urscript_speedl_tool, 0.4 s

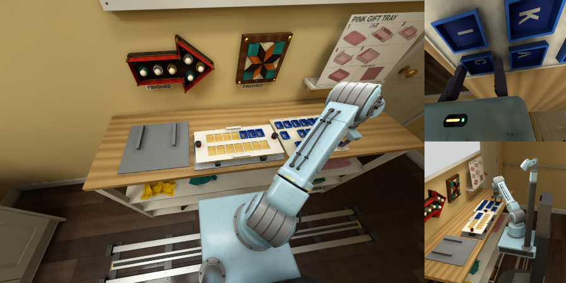R 657 589 475, 0 100 0, -13 0 99, 54. Base. Camera 614, 0 80 60, 100 0 0

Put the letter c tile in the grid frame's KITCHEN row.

speedl(in_tool([0.002, 0.000, -0.019, 0.00, 0.00, 0.00]), a=5)
rq_move(91)
set_base([0.000, 0.000, 0.000])
